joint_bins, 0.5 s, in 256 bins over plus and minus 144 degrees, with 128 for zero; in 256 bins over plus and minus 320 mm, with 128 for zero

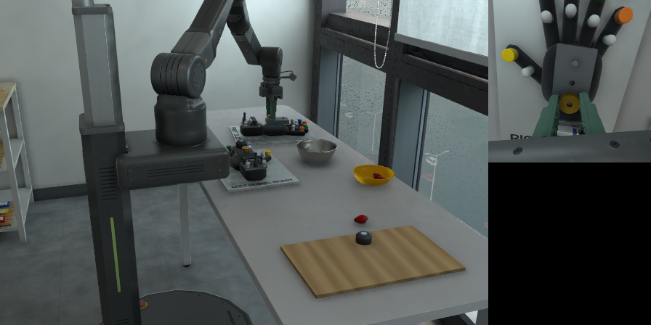R joints -53 66 63 0 51 -132, 488 460 88, 0 0 -100, 9 -100 0, 25. Torso joints 525. Base. Camera -165 -1411 637, 26 90 -35, 96 -28 0

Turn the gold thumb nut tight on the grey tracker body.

128 128 128 128 128 166 1 128 128 128 128
